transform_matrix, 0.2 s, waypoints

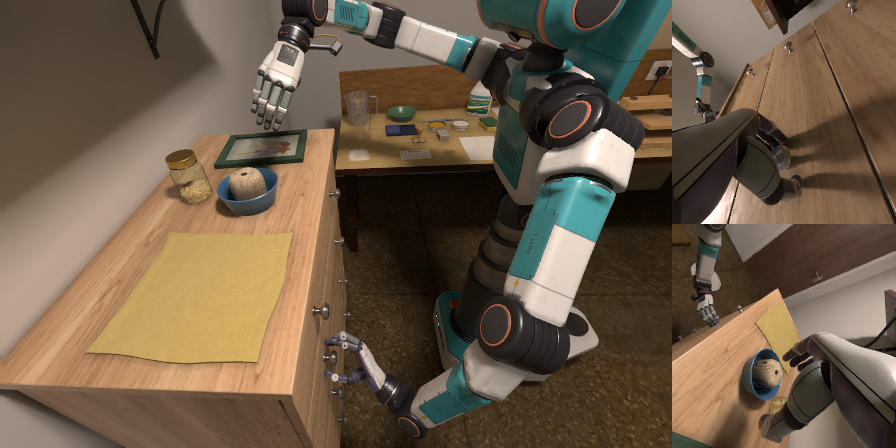R 607 53 552, 44 0 -90, 1 100 0, 82, tips 14 -1 122, 21 95 121, 4 96 123, -13 96 120, -28 95 102. L 517 350 65, 100 -2 -5, 0 91 -42, 51, tips 15 -16 122, 21 -82 123, 3 -83 122, -12 -84 119, -28 -85 106. Camera 420 696 796, 10 -75 -65, -99 -6 -8
right matrix: -0.900 0.007 0.436 0.607 0.008 1.000 0.000 0.053 -0.436 0.004 -0.900 0.552; gripper: 0.082; thumb: 0.014 -0.001 0.122; index: 0.021 0.095 0.121; middle: 0.004 0.096 0.123; ring: -0.013 0.096 0.120; little: -0.028 0.095 0.102
left matrix: -0.048 -0.005 0.999 0.517 -0.421 0.907 -0.016 0.350 -0.906 -0.422 -0.045 0.065; gripper: 0.051; thumb: 0.015 -0.016 0.122; index: 0.021 -0.082 0.123; middle: 0.003 -0.083 0.122; ring: -0.012 -0.084 0.119; little: -0.028 -0.085 0.106

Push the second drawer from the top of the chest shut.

right matrix: -0.901 0.006 0.435 0.608 0.007 1.000 0.001 0.053 -0.435 0.004 -0.901 0.551; thumb: 0.015 -0.001 0.122; middle: 0.004 0.097 0.123; ring: -0.013 0.097 0.120
left matrix: -0.048 -0.016 0.999 0.523 -0.420 0.907 -0.006 0.351 -0.906 -0.420 -0.050 0.066; gripper: 0.054; thumb: 0.015 -0.014 0.122; index: 0.020 -0.083 0.123; middle: 0.004 -0.083 0.123
